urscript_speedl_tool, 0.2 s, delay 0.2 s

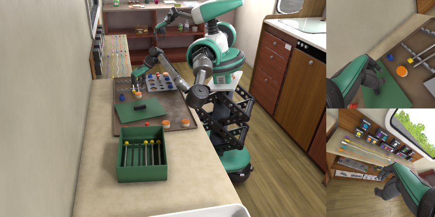R -24 600 1945, 0 100 0, -97 0 26, 30, tips 15 25 124, 24 69 125, 7 69 125, -10 40 66, -21 39 60. L -137 668 1283, 1 100 -1, 99 -1 14, 5, tips 15 -32 125, 15 -61 125, 7 -43 74, -10 -40 66, -21 -39 60. Base. Camera 779, 0 54 84, 100 0 0

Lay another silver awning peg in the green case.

speedl(in_tool([0.000, 0.000, 0.000, 0.00, 0.00, 0.00]), a=5) # right
rq_move(176) # right
set_thumb([0.000, 0.000, 0.000]) # right
set_index([0.000, 0.000, 0.000]) # right
set_middle([0.000, 0.000, 0.000]) # right
set_ring([0.000, 0.000, 0.000]) # right
set_little([0.000, 0.000, 0.000]) # right
speedl(in_tool([0.234, 0.003, 0.040, -0.01, 0.01, -0.04]), a=5) # left
rq_move(242) # left
set_thumb([0.000, 0.000, 0.000]) # left
set_index([0.000, 0.000, 0.000]) # left
set_middle([0.000, 0.000, 0.000]) # left
set_ring([0.000, 0.000, 0.000]) # left
set_little([0.000, 0.000, 0.000]) # left
set_base([0.000, 0.000, 0.00])
